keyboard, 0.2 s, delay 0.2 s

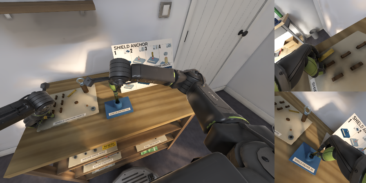R -111 373 359, -1 100 0, -40 -1 91, 0, tips 16 40 125, 16 55 125, 6 44 67, -10 41 60, -21 40 55. L -494 494 277, -6 97 22, 96 0 29, 12, tips 17 -27 105, 18 -64 106, 6 -44 71, -10 -40 64, -21 -39 58. Base. Camera 498, 0 71 70, 100 0 0

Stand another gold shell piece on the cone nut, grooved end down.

R> f9 L> z4 thumb -1 1 1
